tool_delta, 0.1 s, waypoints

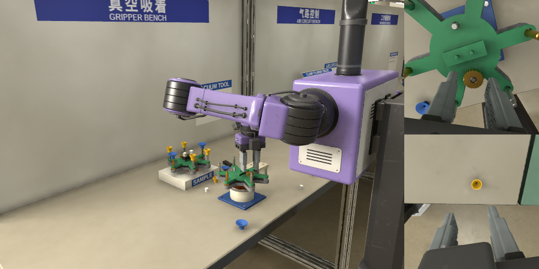R 636 397 1466, 0 100 0, 55 0 84, 42. L 156 447 1081, 0 100 0, 96 0 28, 37. Base. Camera 585, -1 29 96, 100 3 0

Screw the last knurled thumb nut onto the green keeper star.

R515430538500500460500 L475444469500500476500 B500500501
